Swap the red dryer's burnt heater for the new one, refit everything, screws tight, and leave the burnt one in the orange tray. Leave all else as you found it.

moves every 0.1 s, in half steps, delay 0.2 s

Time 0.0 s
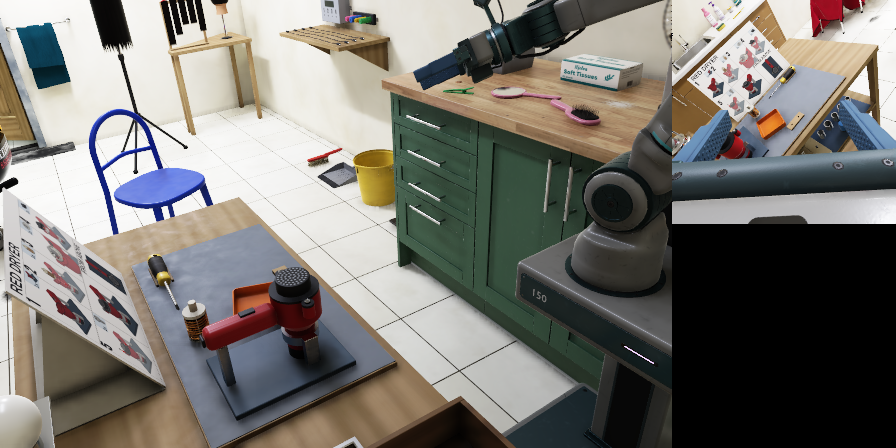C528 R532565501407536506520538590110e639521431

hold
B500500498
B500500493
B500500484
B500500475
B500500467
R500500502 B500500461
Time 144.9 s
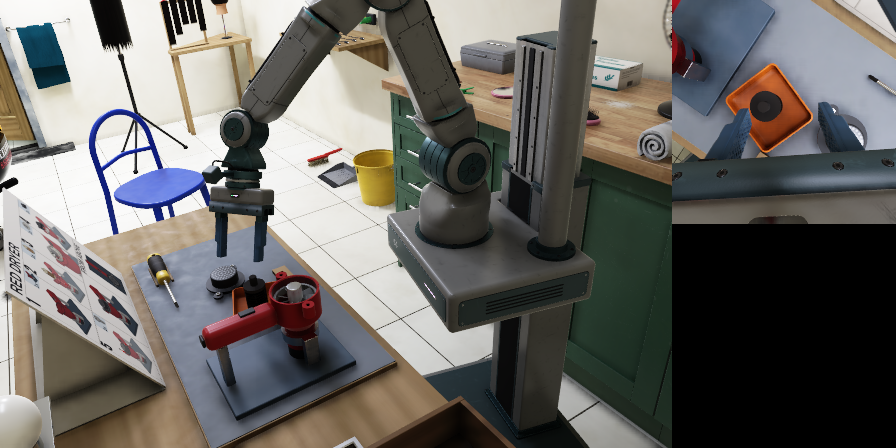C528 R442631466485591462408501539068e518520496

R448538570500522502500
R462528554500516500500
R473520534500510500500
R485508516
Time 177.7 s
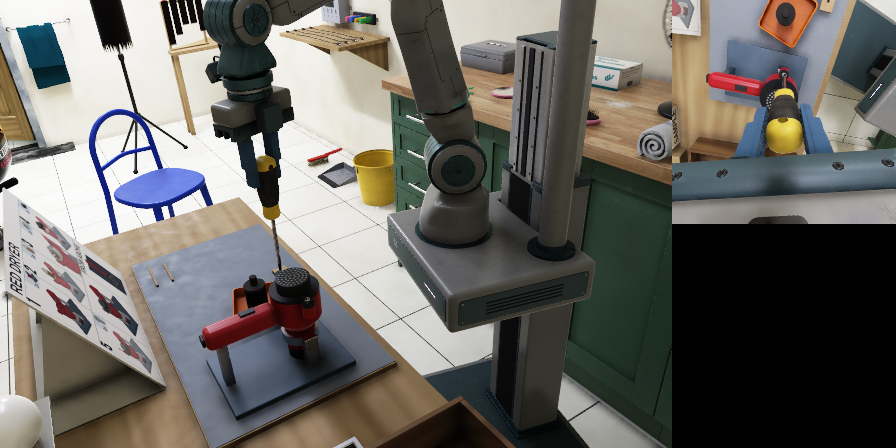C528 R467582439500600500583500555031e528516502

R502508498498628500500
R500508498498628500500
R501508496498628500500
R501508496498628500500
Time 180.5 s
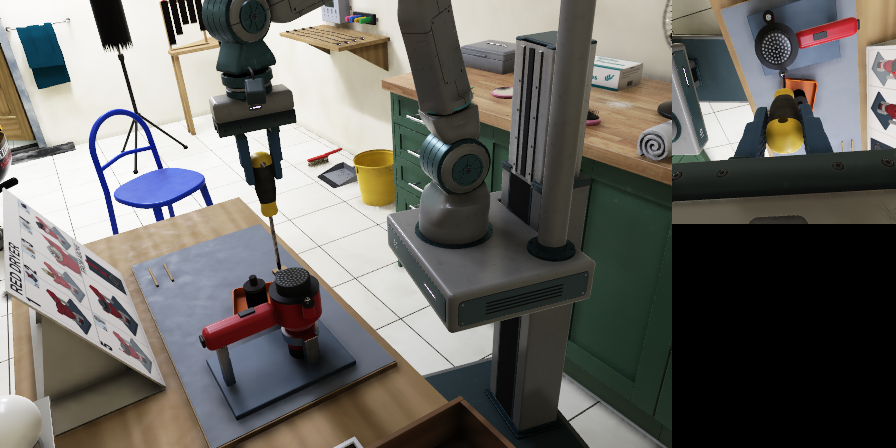C528 R467581438500600500410500455031e531516498

R502500502500374498500
R500500502500374500500
R500500502500374500500
R502500502500376500500
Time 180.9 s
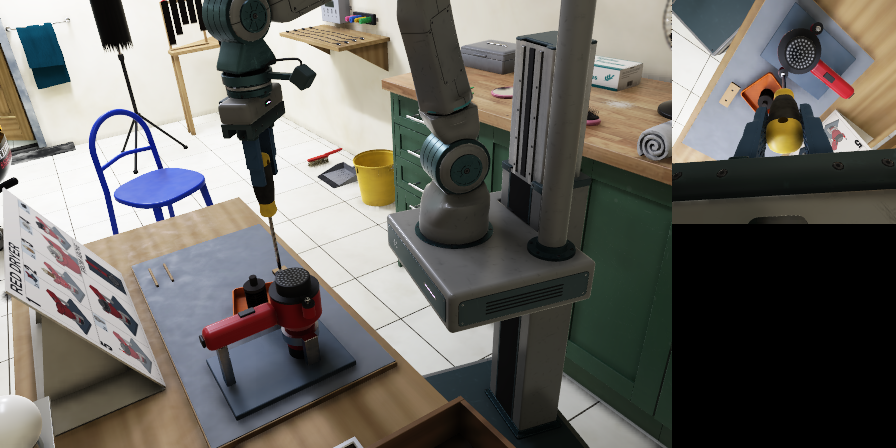C528 R467581438501600500479500402031e530516499

R500500502500376500500e492502509
R500500502500374500500
R500498502502374500500
R500498500502374500500
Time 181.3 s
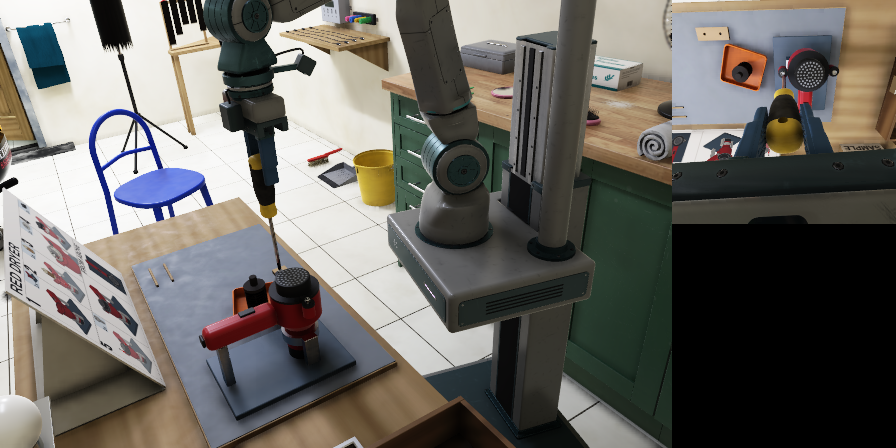C528 R467581439500600500572500430031e529516501

R500500500500374500500
R498500502500374498500
R498500502500376498500
R498498500500376500500
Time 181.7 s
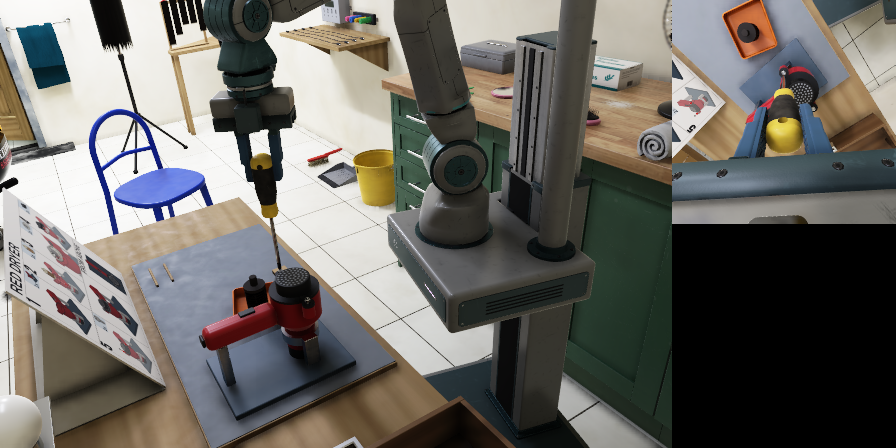C528 R467581439500600500600500502031e529516501

R500500500500374500500
R500500502500374500500
R498500500500374500500e485502514
R498500500500382500500
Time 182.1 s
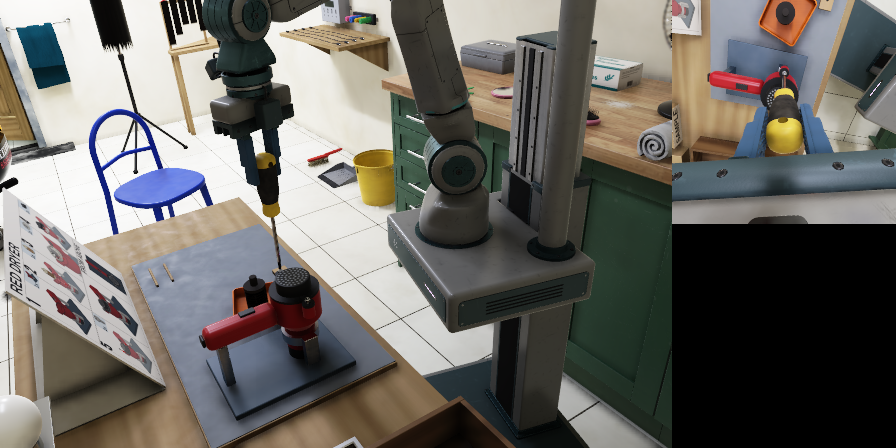C528 R467581439500600500561500579031e527517502

R500508500500424500500
R502516500500478498500
R500512500500546500500
R500508500498596500500
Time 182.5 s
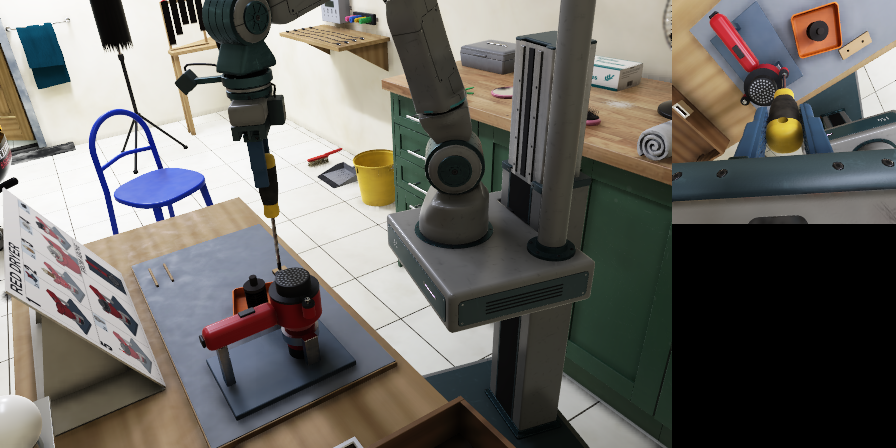C528 R467582439499600500499500600031e525517504

R502508500500622500500
R502506498500626500500
R502506498500626500500
R502506498498628500500
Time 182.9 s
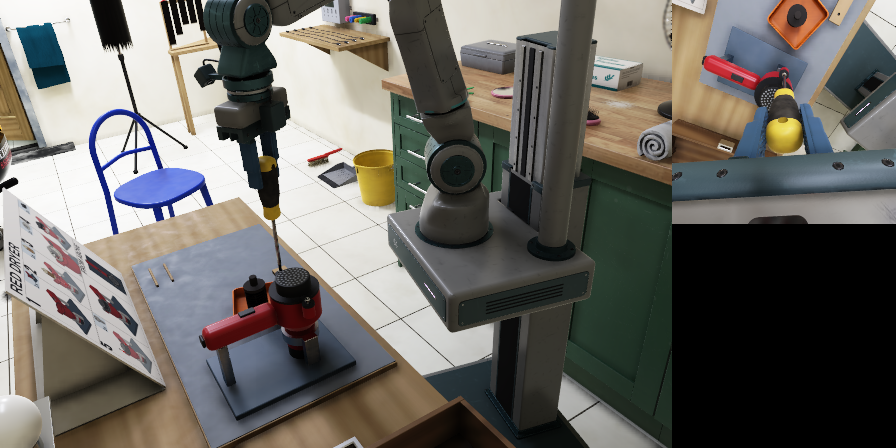C528 R467582439499600500569500573031e527516503

R502506498498628500500
R500506498498628500500
R500506498498628500500
R500508498498628500500
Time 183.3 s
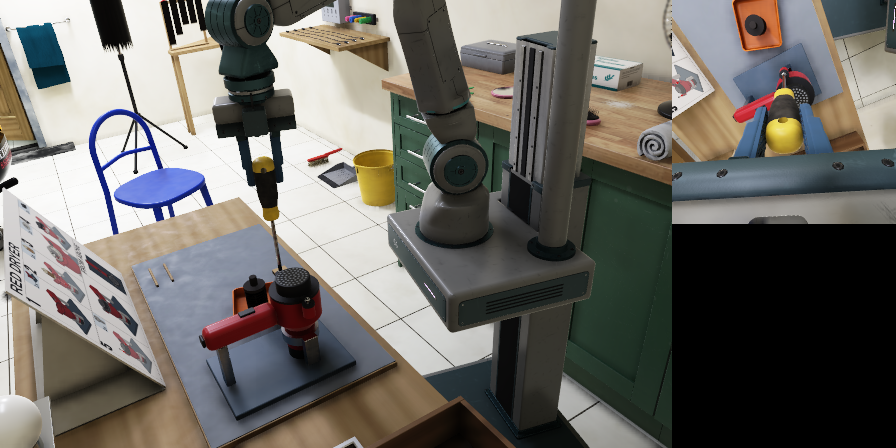C528 R467582439499600501600501503031e528516501

R500508498498626502500
R501506496498626500500
R499508496498628500500
R499508496498628502500
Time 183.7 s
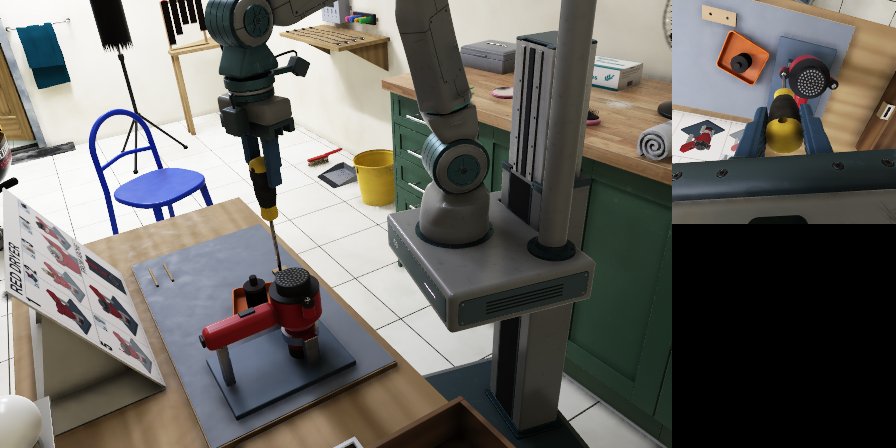C528 R467582439500600501565501424031e529516500

R500508498498628502500
R498506498498628502500
R498508498498628502500
R498508498498628502500
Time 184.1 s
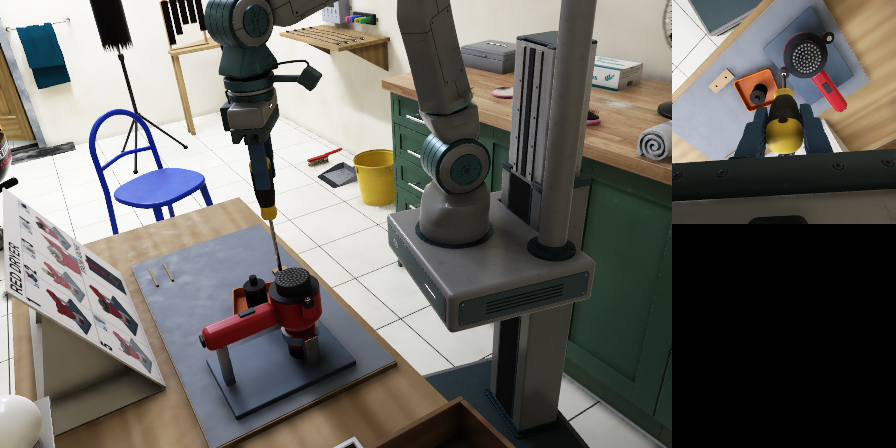C528 R467582439500600501480500402031e530516499

R498508498498628502500
R496506497498628502500
R496508499498626500500
R498508500498618502500
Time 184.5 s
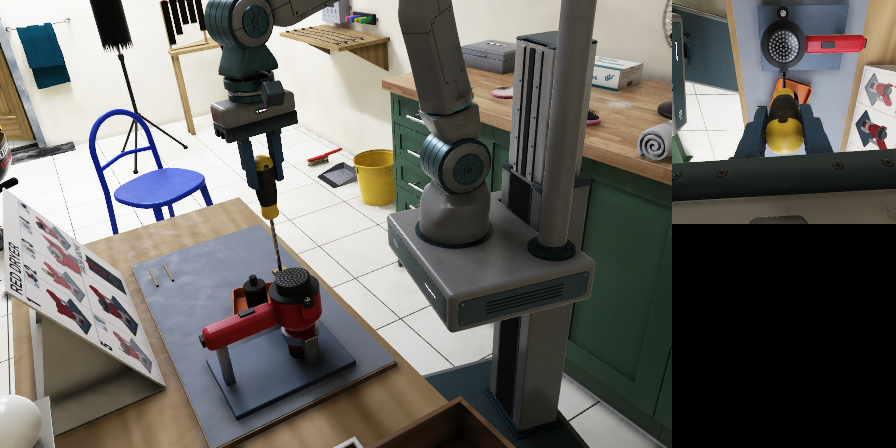C528 R467582438500600501411500455031e531516498

R498508500498578502500
hold
R498506498500508500500
hold
